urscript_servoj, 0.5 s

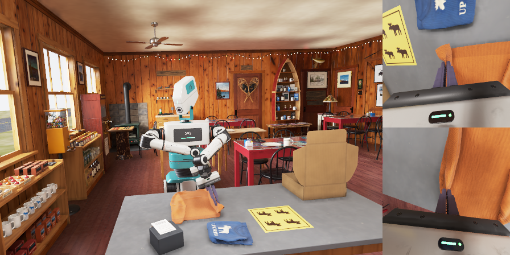R joints 93 10 -106 102 -90 56 92, 368 92 64, 0 31 -95, 0 -95 -31, 3. L joints 95 -4 -122 45 -78 82 47, 596 97 66, 6 31 -95, 1 -95 -31, 5. Torso joints 355. Base. Camera 1903 -193 672, -98 12 -13, 13 99 -4
servoj([1.6302, 0.1754, -1.8529, 1.7874, -1.5785, 0.9784, 1.6103]) # right
rq_move(248) # right
servoj([1.6578, -0.0772, -2.1299, 0.7783, -1.3633, 1.4337, 0.8182]) # left
rq_move(246) # left
set_torso([0.355])
set_base([0.000, 0.000, 0.0000])

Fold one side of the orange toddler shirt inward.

servoj([1.6150, 0.2754, -1.8709, 1.8811, -1.6584, 0.9040, 1.6245]) # right
rq_move(254) # right
servoj([1.6495, -0.1148, -2.1290, 0.7632, -1.3727, 1.4235, 0.8512]) # left
rq_move(249) # left
